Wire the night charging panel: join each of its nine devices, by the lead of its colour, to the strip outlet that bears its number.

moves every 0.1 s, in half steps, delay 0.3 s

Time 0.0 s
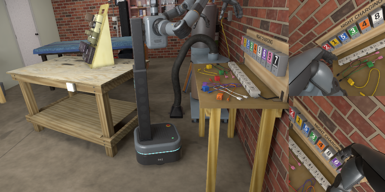C522 R640520611500600500600500507096t517487622i529606624m506607625r482607621e555530575 L619542705500600500400500494096t517513622i529394623m506393625r482393621e589508792

hold
R498506501500498500500
R496514497502496499500
R493530495502490499500
R487546491502484499500
R483564488504480498500
R480582485505474497500
R476592483505470497500
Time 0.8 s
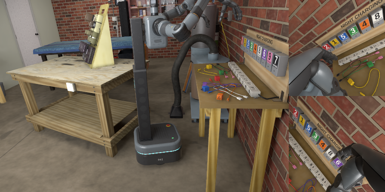C522 R639525610500600501599500512096t517487622i529606623m506607625r482607621e555535575 L619542705500600500400500494096t517513622i529394623m506393625r482393621e589508792

R475598481505468497500
R475600481505468497500
R474602484507468497500
R474602484505468497500
R475600481505468497500
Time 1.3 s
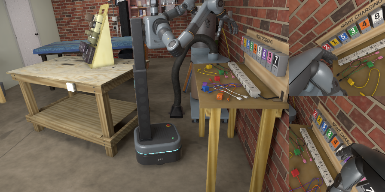C522 R633549606502600507592495538096t517487622i529606623m506607625r482607621e546558578 L619542705500600500400500494096t517513622i529394623m506393625r482393621e589508792

R475598481505468497500
R476596483506468499500
R480584485505472497500
R483568488504478498500
R487550491502484499500
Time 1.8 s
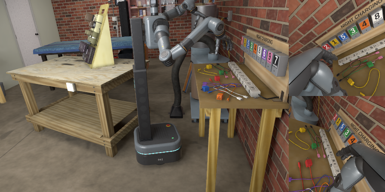C522 R626576601503599514577489563096t517487622i529606623m506607625r482607621e533574586 L619542705500600500400500494096t517513622i529394623m506393625r482393621e589508792

R490532494500490500500
R495516498500494500500
R500506500
hold
R500498500
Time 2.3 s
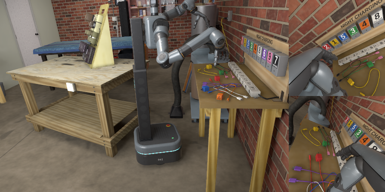C522 R622590599501599517565486575096t517487622i529606623m506607625r482607621e529579589 L619542705500600500400500494096t517513622i529394623m506393625r482393621e589508792

hold
Lm500502500
Lm500519499r501511502
Lm500544486r504542495
Li500501500m500556464r505563468
Lm500543457r504553450
Lm500520468r501526455
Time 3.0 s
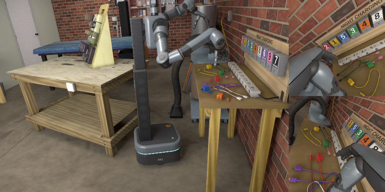C522 R622591599501599517565486575096t517487622i529606623m506607625r482607621e529579589 L619542705500600500400500494096t517513622i529394623m506404624r483399622e589508792

hold
Lm500502493r500501493
Lm500500495r500500495
Lr500499496 B500500498
B500500493
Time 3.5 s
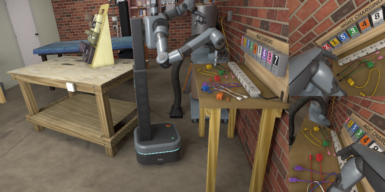C522 R622591599501599517565486575096t517487622i529606623m506607625r482607621e529579589 L619542705500600500400500494071t517513622i529395624m506456580r487460572e589508792

B500500485
B500500476
B500500469
R498500496 B500500463
L499500498 B500500457
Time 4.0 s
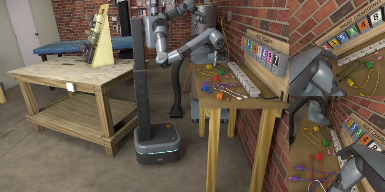C522 R620590596502599517567486573096t517487622i529606623m506607625r482607621e524579589 L619542702500600500400500497071t517513622i529395624m506456575r487460567e592508789

L499500498 B500500451
B500500445
R497500499 B500500439
B500500434
B500500430
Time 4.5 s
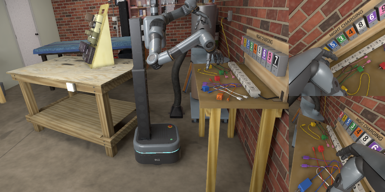C522 R604590581504599517576486563096t517487622i529606623m506607625r482607621e510579588 L618542687500600500401500510071t517513622i529395624m506456575r487460567e603508777

R500500500500502500500 B500500426
B500500423
R498500501 B500500420
L497498499 B500500418
B500500415
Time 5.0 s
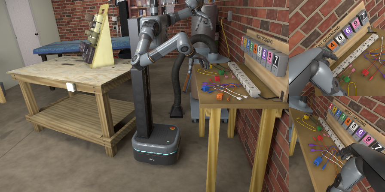C522 R572591561508599515590486542096t517487622i529606623m506607625r482607621e483579591 L612542660500600500406500535071t517513622i529395624m506456575r487460567e620508752

B500500414
B500500415
B500500416
L501500502 B500500417
B500500418
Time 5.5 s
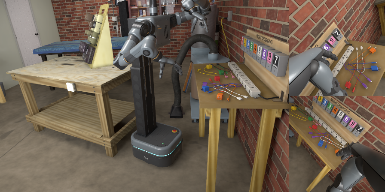C522 R522591549513599512599486509096t517487622i529606623m506607625r482607621e445579609 L593542628500600500423500564071t517513622i529395624m506456575r487460567e631508708

B500500421
B500500424
B500500428
B500500432
B500500437
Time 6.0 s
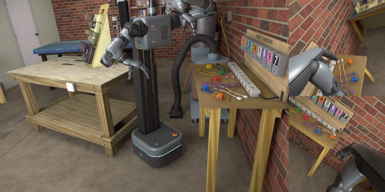C522 R480591551515599508597486481096t517487622i529606623m506607625r482607621e425579628 L570542608500600500444500583071t517513622i529395624m506456575r487460567e630508678

B500500442
B500500448
R502500499 L503500501 B500500455
B500500461
B500500468
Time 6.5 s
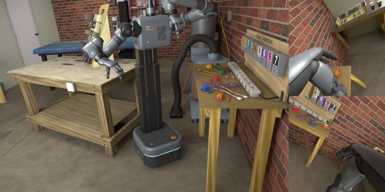C522 R445591563517599504590486458096t517487622i529606623m506607625r482607621e410579651 L546542596500600500466500594071t517513622i529395624m506456575r487460567e621508649

R503498501 B500500474
B500500482
R504500498500498500500 L503500501 B500500489
B501500496
B507500500
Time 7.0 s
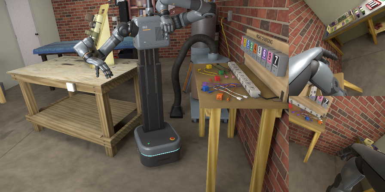C522 R426591574517599501583486446096t517487622i529606623m506607625r482607621e405579666 L531542592500600500480500598071t517513622i529395624m506456575r487460567e613508634

B517500501
B529500501
B539500500
B549500500
B556500500
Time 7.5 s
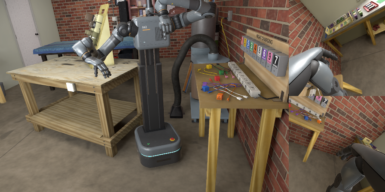C522 R425590572517598500582486445096t517487622i529606623m506607625r482607621e405579661 L530541589500600500482500598071t517513622i529395624m506456575r487460567e613508625

R501500497 B561500499
B564500499
B566500499
B565500499
B562500499
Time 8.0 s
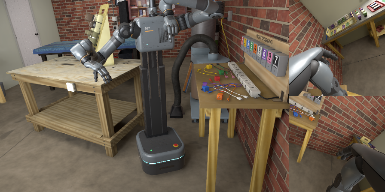C522 R431591542517599501582486445096t517487622i529606623m506607625r482607621e411579631 L536542559500600500482500598071t517513622i529395624m506456575r487460567e619508595

B557500499
B550500500
B541500500
B531500500
B520500500
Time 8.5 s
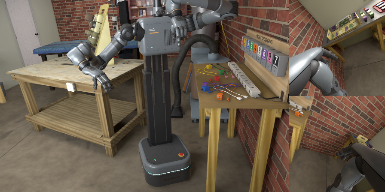C522 R436591511517599501582486444096t517487622i529606623m506607625r482607621e416579604 L541542528500600500482500598071t517513622i529395624m506456575r487460567e624508568

B509500500
B501500504
B499500512
B499500523
R504500498 L504500498 B500500534
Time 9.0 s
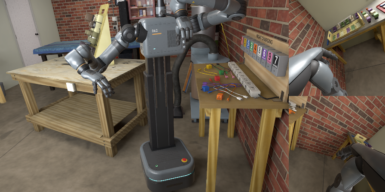C522 R439591497517599501582487444096t517487622i529606623m506607625r482607621e419579589 L544542513500600501482499598071t517513622i529395624m506456575r487460567e627508554

L506502495 B500500542
R505500497 B500500550
B500500557
R501498502 B500500563
L502500504 B500500569
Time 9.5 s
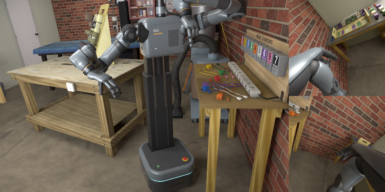C522 R450591490517598502587486452096t517487622i529606623m506607625r482607621e422579580 L553542516500600500473500596071t517513622i529395624m506456575r487460567e632508564

B500500574
B500500578
B500500580
R501498502 B500500582
L499498503 B500500582
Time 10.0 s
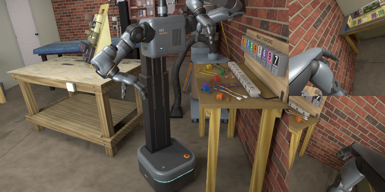C522 R484591476516598506596486474096t517487622i529606623m506607625r482607621e435579556 L578542526500600500451500587071t517513622i529395624m506456575r487460567e643509591

B500500582
B500500579
B500500576
B500500571
B500500566
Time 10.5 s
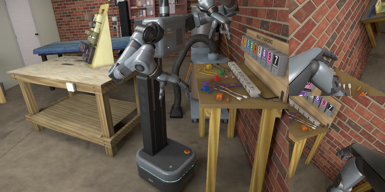C522 R530591471513599511599486504096t517487622i529606623m506607625r482607621e459579532 L604542547500600500427500568071t517513622i529395624m506456575r487460567e647509628

R498500501 B500500560
B500500553
R497500499 B500500544
L499500498 B500500535
R497500499 B500500526
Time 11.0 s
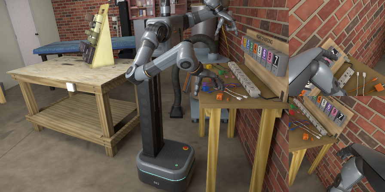C522 R572591478510599514594486532096t517487622i529606623m506607625r482607621e488579516 L622542572500600500411500545071t517513622i529395624m506456575r487460567e639509664

B500500517
R497500499 L496500497 B500500508
R497500499
hold
hold
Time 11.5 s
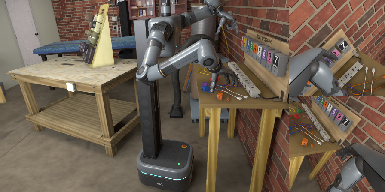C522 R587591484508599515590486542096t517487622i529606623m506607625r482607621e497579514 L627542582500600500406500535071t517513622i529395624m506456575r487460567e635509674

hold
hold
L503506507t500499500
L505516515498498501500
L511530528496494502500
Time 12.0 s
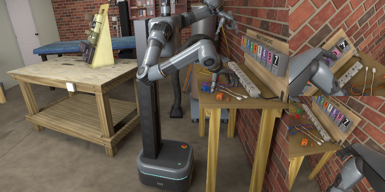C522 R587591484508599515590486542096t517487622i529606623m506607625r482607621e497579514 L626542582500600500406500535071t517513622i529395624m506456575r487460567e635508674

L517542540494492501500
L523556556490490503500
L525568566490490503500
L528574571490488503500
L529576573489488505500
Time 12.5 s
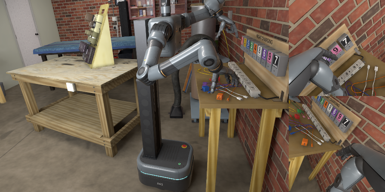C522 R586591484508598515590486542096t517487622i529606623m506607625r482607621e497579514 L629550589499600497405500531070t517512622i529395624m506456575r487460567e634512681

L529578573489488505500
L529578573490486503500
L529576575490486503500
L529576575490488503500
L529578573490488503500
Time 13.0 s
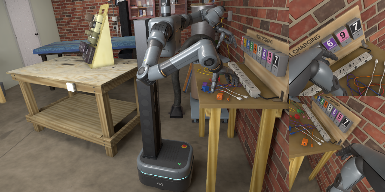C522 R587591484508598515590486542096t517487622i529606623m506607625r482607621e497579514 L637570608496599486402499520070t517512622i529395624m506456575r487460567e623519707

L529578573488488503500
L529578573488488503500
L529578573490486503500
L529578575490486503500
L530578572488488503500
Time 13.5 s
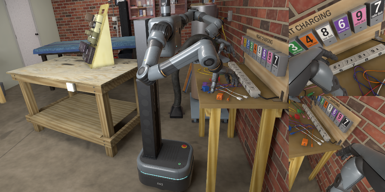C522 R587591484508598515590486542096t517487622i529606623m506607625r482607621e497579514 L644591627495597475400497509070t517512622i529395624m506456575r487460567e606517724

L529576568490488503500
L529576564490488503500
L527574551493490503500
L525568537495492503500
L519556522
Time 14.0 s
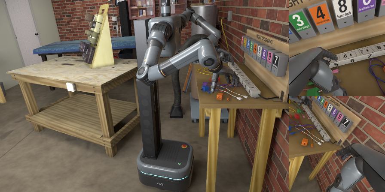C522 R586591484508599515590486542096t517487622i529606623m506607625r482607621e497579514 L652612646496594465400495497070t517512622i529395624m506456575r487460567e598516728

L516544510498496501500
L511528504
L506516499
L502508499
hold
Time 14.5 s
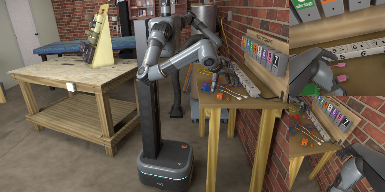C522 R587591484508599515590486542096t517487622i529606623m506607625r482607621e497579514 L658628653496592461401492492070t517512622i529395624m506456575r487460567e601526728

hold
hold
L503492496499500503500
L505486493501498506500
L509482491501498511500
L510482489500498513500
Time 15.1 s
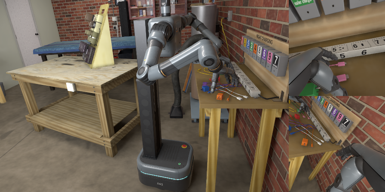C522 R587591484508599515590486542096t517487622i529606623m506607625r482607621e497579514 L659629653496592461401492492070t517512622i529395624m506456575r487460567e601527728

L508494489501498511500
L504512494501500506500e514506491
L501526497499500503500
L502532499
L500530500
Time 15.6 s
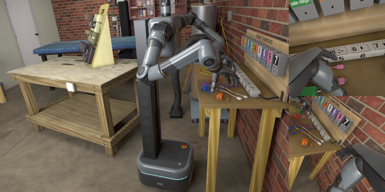C522 R587591484508599515590486542096t517487622i529606623m506607625r482607621e497579514 L660627650488591461402483490070t517512622i529395624m506456575r487460567e604526726

L500522500
L498516501
L496510502
L492504502
L486502502i500501501
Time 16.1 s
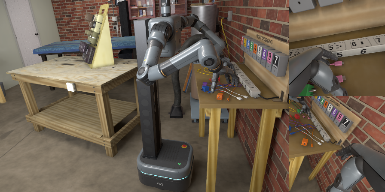C522 R587591484508599515590486542096t517487622i529606623m506607625r482607621e497579514 L661633650487591461402482490070t517512622i529395624m506456575r487460567e606530725

L476502505
L470502508i500503501
L469502509
L470502506i500504501
L478502504
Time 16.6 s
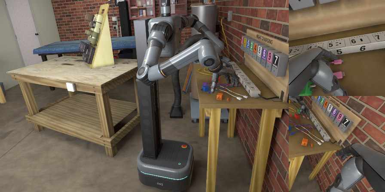C522 R587591484508599515590486542096t517487622i529606623m506607625r482607621e497579514 L658634650488591461402483490071t517512622i529393623m506456575r487460567e605530726

L486502502i500503501
L492502502
hold
Li500503500
Li500503500
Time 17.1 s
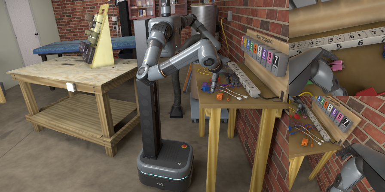C522 R586591484508599515590486542096t517487622i529606623m506607625r482607621e497579514 L651634652488591461402483490070t517512622i529396624m506456575r487460567e602528727

Li500503500
L502498499t500494502i499507502
L504494498t500488502i499511501
L506488499t500486501i499514494
L511482499
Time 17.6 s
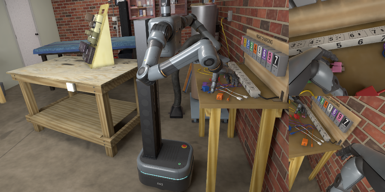C522 R587591484508599515590486542096t517487622i529606623m506607625r482607621e497579514 L651635652488591461402482490067t517512622i528400624m506456575r487460567e602528728

L517478498501500497500t500495499i500509487
L522480500500500491500t500498496i500510488
L523486502498500487500t500494491i499511491
L518494505498500487500t500489484i499510496
L511496504499500489500t500489486i499506499
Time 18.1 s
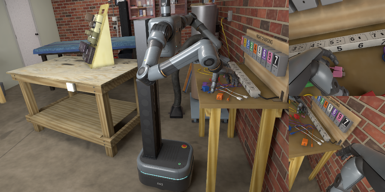C522 R587591484508599515590486542096t517487622i529606623m506607625r482607621e497579514 L653631652488591461402483490044t517497624i527417618m506456575r487460567e602526727

Lt500490491i500505500
L503500501t500490497i500505500
L502500499t500495499
Lt500497500i500502500
Lt500498500
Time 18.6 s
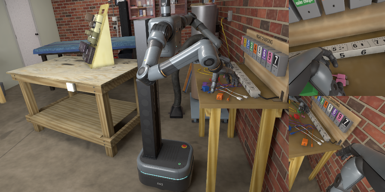C522 R587591484508599515590486542096t517487622i529606623m506607625r482607621e497579514 L658629652497592460401492490022t517482608i526431609m506456575r487460567e601526728

Lt500497500
Lt500496500
L500496500t500498499i500503499
L500492500t500494498i499507497m500500497r500500497
L498482501t500499500i500501500m500501500r500500499
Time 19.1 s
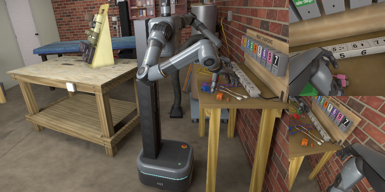C522 R587591484508599515590486542096t517487622i529606623m506607625r482607621e497579514 L658629652497592460401492490015t517476607i526434609m506456575r487460567e601526728

L496472502t500500501i500497501m500500501r500500501
L490456503500502500500r500500502
L482444504500506500500
L473434509498508501500
L463426511498508501500
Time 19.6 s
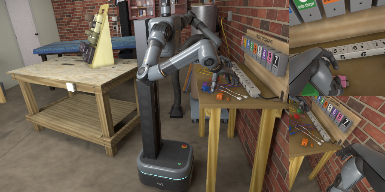C522 R587591484508599515590486542096t517487622i529606623m506607625r482607621e497579514 L657624652497592461401492490010t517473607i526435608m506456575r487460566e599521729

L460434513498510501500
L464450513496512502500
L478476510496512502500
L497506508498512501500
L516538506498512501500
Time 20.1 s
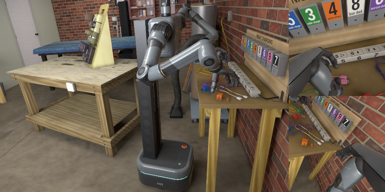C522 R587591484508599515590486542096t517487622i529606623m506607625r482607621e497579514 L650608655494592460400492497012t517473608i526434609m506456575r487460567e589507730

L529564499496512502500
L534576497498510501500
L533576495498508501500
L526564494
L520550495500502500500
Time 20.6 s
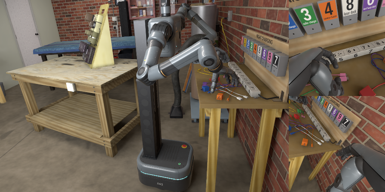C522 R586591484508598515590486542096t517487622i529606623m506607625r482607621e497579514 L650612656489590459401492508012t517473608i526434609m506456575r487460567e590509730

L513532496
L508520498
L504510500
hold
L500500500
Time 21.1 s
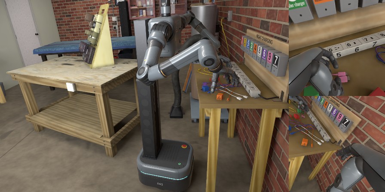C522 R587591484508599515590486542096t517487622i529606623m506607625r482607621e497579514 L656628654486590459401491513012t517473608i526434609m506456575r487460567e599524729

hold
hold
L502504499
L505510497
L510520493e514514493
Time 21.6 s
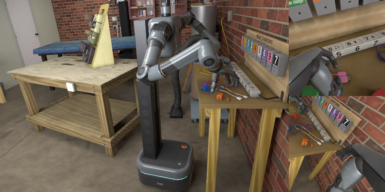C522 R586591484508599515590486542096t517487622i529606623m506607625r482607621e497579514 L657629654487590459401491513012t517473608i526434609m506456575r487460567e599525729

L513530489
L514536489
L510536493
L507528497
L502520499
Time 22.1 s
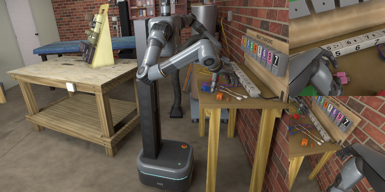C522 R587591484508599515590486542096t517487622i529606623m506607625r482607621e497579514 L659635652487590458401491513012t517473608i526434609m506456575r487460567e603531727

L501518502
L501518502
L501518502t498502502
Lt497502503
hold
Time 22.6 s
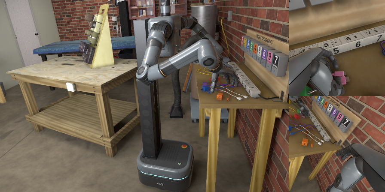C522 R586590484508598515590486542096t517487622i529606623m506607625r482607621e497578514 L660639651487590458401492512011t519472606i526434609m506456575r487460567e604534726

Lt496502504
Lt495503504
L500518504t495503505
Lt495504505
Lt495504505
L498520505502502499500t495504505
L498520505505502497500
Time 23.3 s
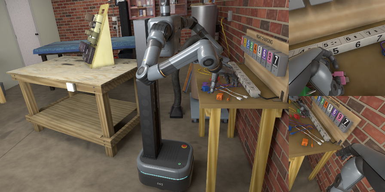C522 R586591484508598515590486542096t517487622i529606623m506607625r482607621e497579514 L660639651487590458401491512011t518472606i526434609m506456575r487460567e604534726

L498520505510500497500t495505506
L499520507513500496500
L501520506513500494500
L501522506509500496500t495506505
Lt494507505
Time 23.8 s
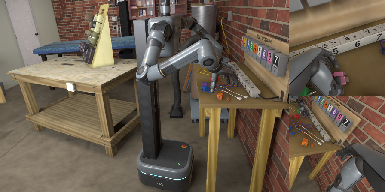C522 R586591484508598515590486542096t517487622i529606623m506607625r482607621e497579514 L660639651489593464401493513010t518472607i526434609m506456575r487460567e603536727

L500522509
hold
hold
L497524508496500502500
L498524510491500504500
